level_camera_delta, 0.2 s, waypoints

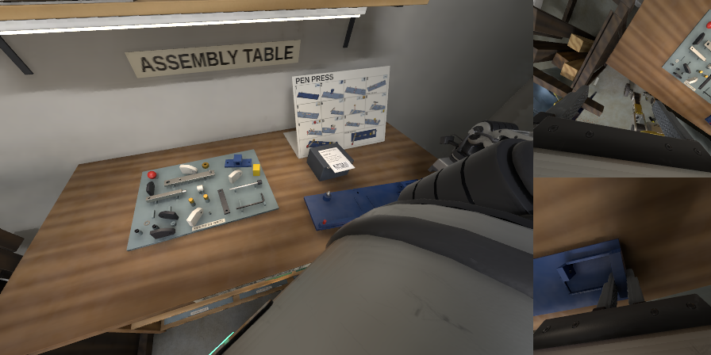R 549 463 367, 0 100 0, 98 0 18, 16. L -530 94 9, 0 100 0, 79 0 62, 110. Base. Head -38 48. Camera 1347, 0 74 67, 100 0 0

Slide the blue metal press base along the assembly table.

R460490495501499501484 L498501499500500500500 B500500500 E502500
